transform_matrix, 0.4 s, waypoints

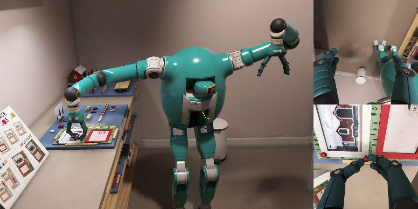R 249 -676 57, 0 0 -100, 8 100 0, 9, tips 0 -12 145, 12 12 146, -12 17 146. L 268 348 335, 0 0 -100, 0 -100 0, 126, tips 0 75 145, 12 -74 147, -12 -74 147. Base. Camera 1666 -434 745, -93 11 -35, 13 99 -3
right matrix: -0.997 0.076 0.004 0.249 0.076 0.997 -0.001 -0.676 -0.004 0.000 -1.000 0.057; gripper: 0.009; thumb: 0.000 -0.012 0.145; index: 0.012 0.012 0.146; middle: -0.012 0.017 0.146
left matrix: 1.000 0.000 0.000 0.268 0.000 -1.000 0.000 0.348 0.000 0.000 -1.000 0.335; gripper: 0.126; thumb: 0.000 0.075 0.145; index: 0.012 -0.074 0.147; middle: -0.012 -0.074 0.147
base: 0.000 0.000 0.000

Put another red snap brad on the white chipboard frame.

right matrix: -0.997 0.073 0.004 0.249 0.073 0.997 0.000 -0.676 -0.004 0.000 -1.000 0.044; gripper: 0.000; thumb: 0.000 -0.006 0.143; index: 0.012 0.005 0.143; middle: -0.012 0.018 0.146
